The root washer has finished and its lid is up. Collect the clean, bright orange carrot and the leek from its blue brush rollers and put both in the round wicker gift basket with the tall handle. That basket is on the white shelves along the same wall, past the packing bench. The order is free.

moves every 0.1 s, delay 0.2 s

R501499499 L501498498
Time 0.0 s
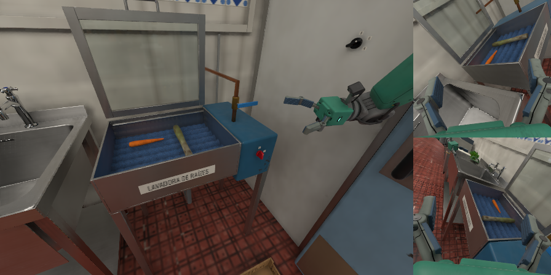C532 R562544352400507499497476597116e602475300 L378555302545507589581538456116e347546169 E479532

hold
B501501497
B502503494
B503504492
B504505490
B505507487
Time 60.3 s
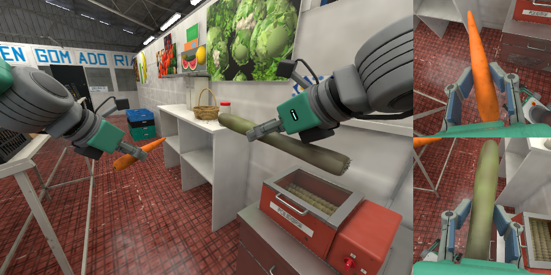C520 R529526331458557570586500551036e633492269 L454544340536571561586500450023e415461236 E492520

hold
B502500500
B506502501
B514505501
B521508502
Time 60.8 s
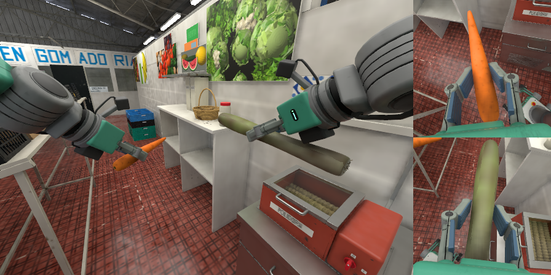C520 R529526331458557570586500551036e633492270 L455544340536571561587500450023e415461237 E492520

B529511503
B536514504
B543516504
B549518505
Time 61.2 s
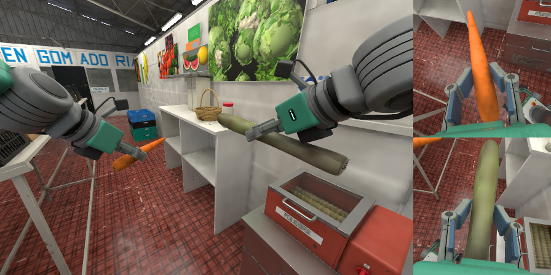C520 R529527331458557570586500551036e631492270 L454544340535571561587500450023e413461237 E492520

B554520505
B559522506
R499498499 B563523506
B567524506
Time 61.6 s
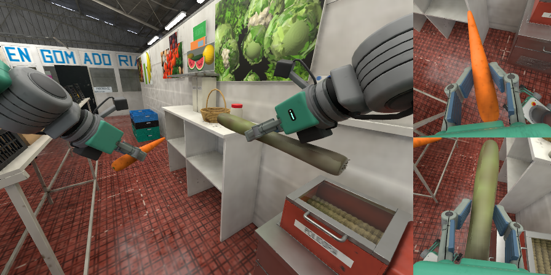C520 R529526331458557570586500551036e632492270 L454544340536571561587500450023e414461237 E492520

B569525507
B571526507
R499498498 B572527507
L499498498 B572527507
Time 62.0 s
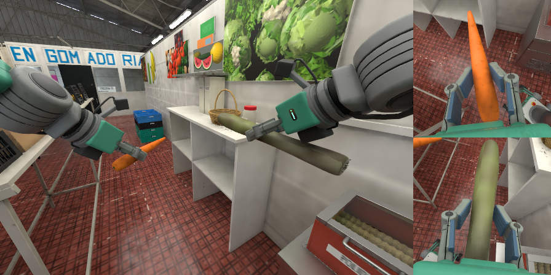C520 R529526331458557570586500551036e632492270 L454544340536571561587500450023e414461236 E492520

B570526507
B569526507
B567525507
B564524506
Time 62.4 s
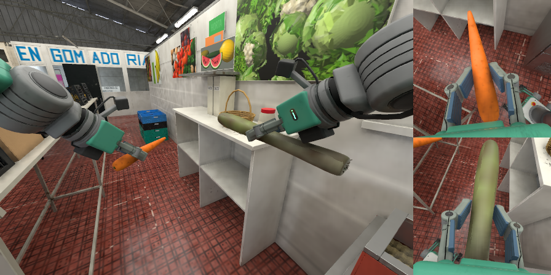C520 R529526330458558570586500551036e635492265 L454544340536571561587500450023e417461233 E492520

B559521506
B554520506
B549518505
B543516504
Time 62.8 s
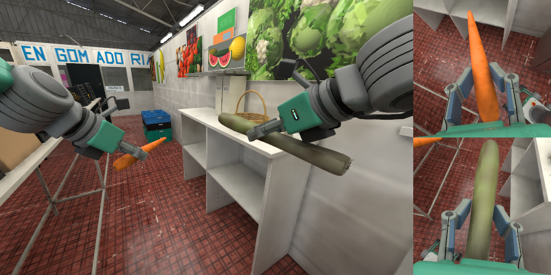C520 R530526330458558570586500551036e634492268 L455544339536571561586500450023e416460235 E492520

B536513503
B529511503
B522508502
B515505502
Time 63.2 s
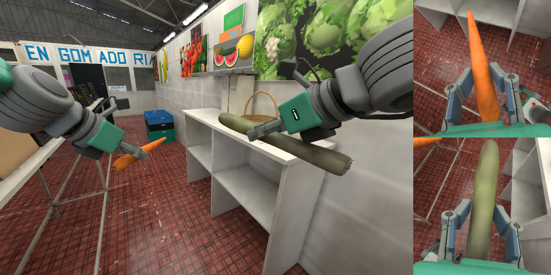C520 R530526330458558570586500551036e635492267 L455544339536571561586500450023e417460234 E492520

B507502501
B505501500
B508501499
B517501498
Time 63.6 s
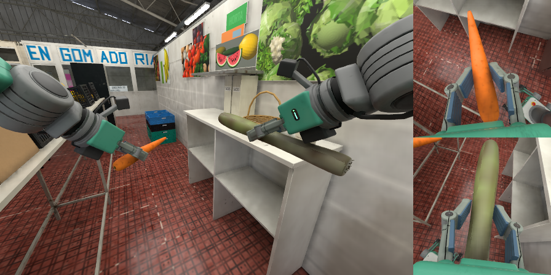C520 R530526330458558570586500551036e635492268 L455544339536571561586499450023e417460235 E492520

B525502498
B533503497
B540503496
B547503496
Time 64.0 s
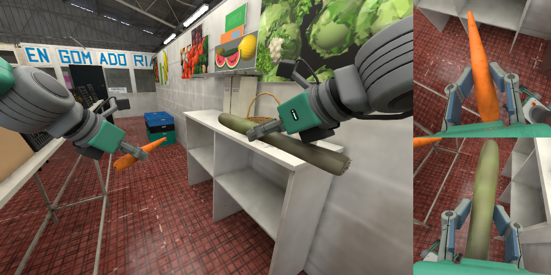C520 R529526331458557570586500551036e633493270 L455544340535571561587500450023e415461237 E492520

B554503496
B559504495
B564504494
B568505494
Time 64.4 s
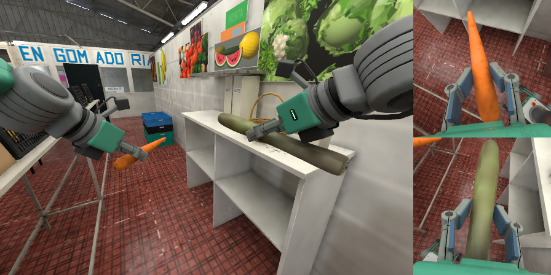C520 R529526331458557570586500551036e633492270 L455544340536570561587500450023e415461237 E492520

B571505493
B573505493
B576505493
B577505493
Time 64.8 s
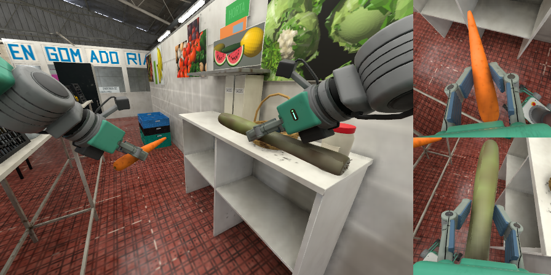C520 R529526331458557570586500551036e633492269 L455544340536571561587500450023e416461237 E492520

B576505493
B574504494
B573504494
B570505494
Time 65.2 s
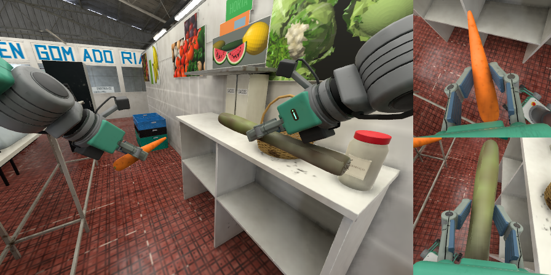C520 R530526331458558570586500551036e634492269 L455544340536571561586500450023e416461236 E492520

B566505494
B562504494
B557503495
B551504496
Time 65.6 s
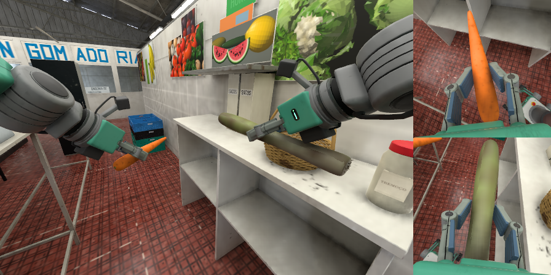C520 R530526330458557570586500551036e634492269 L455544339536571561586500450023e416461236 E492520

B544503496
B537503496
B529502497
B522502498
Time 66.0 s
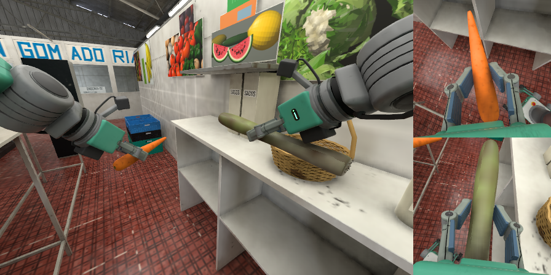C520 R530526330458558570586500551036e634492268 L455544339536571561586500450023e416460235 E492520

B514501499
hold
B503500494
B506502485
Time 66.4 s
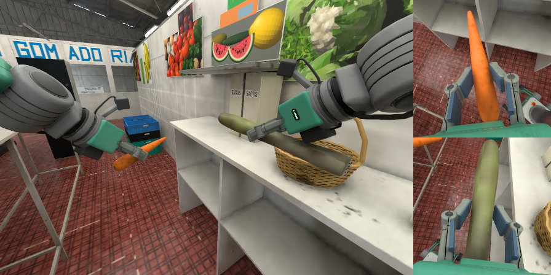C520 R530526330458558570586500551036e634492268 L455544339536571561586500450023e416460235 E492520

B512503473
B517505462
B521505451
B525507442
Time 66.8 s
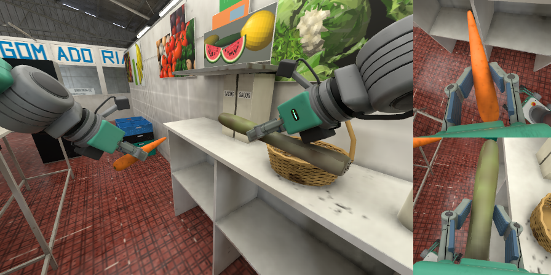C520 R529526331458557570586500551036e633492270 L455544340535571561587500450023e415461237 E492520

B529507433
B533508426
B535508421
B536508418
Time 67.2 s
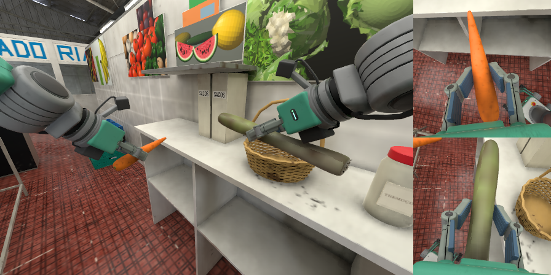C520 R530526331458557570586500551036e634493270 L455544340536571561587500450023e416461237 E492520

B537508416
B537508416
B536508418
B534508422
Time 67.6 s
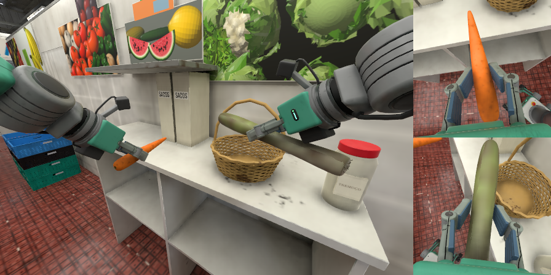C520 R530526331458557570586500551036e634493269 L455544340536571561586500450023e416461236 E492520

B532508426
B530507432
B526506441
B522506450
